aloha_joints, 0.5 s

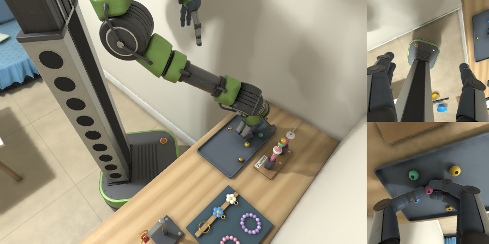R joints 15 2 62 46 -39 109, 487 -271 7, 4 2 -100, -89 -45 -4, 5, tips 0 -12 129, 12 10 130, -12 10 130. L joints -29 -19 125 31 -78 130, 319 24 255, 2 -2 -100, 18 -98 2, 126, tips 0 75 145, 12 -74 147, -12 -74 147. Torso joints 842. Base. Camera 202 -733 669, 6 64 -77, 99 -13 -3
[-0.513, -0.335, 2.189, 0.532, -1.365, 2.278, 1.00, 0.000, 0.075, 0.145, 0.012, -0.074, 0.147, -0.012, -0.074, 0.147, 0.253, 0.043, 1.074, 0.795, -0.674, 1.899, 0.04, 0.000, -0.012, 0.129, 0.012, 0.010, 0.130, -0.012, 0.010, 0.130, 0.842, 0.000, 0.000, 0.000]

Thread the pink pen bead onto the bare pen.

[-0.514, -0.335, 2.190, 0.532, -1.365, 2.278, 1.00, 0.000, 0.075, 0.145, 0.012, -0.074, 0.147, -0.012, -0.074, 0.147, 0.319, -0.072, 1.408, 0.818, -0.856, 1.730, 0.00, 0.000, -0.010, 0.128, 0.012, 0.008, 0.129, -0.012, 0.008, 0.129, 0.842, 0.000, 0.000, 0.000]
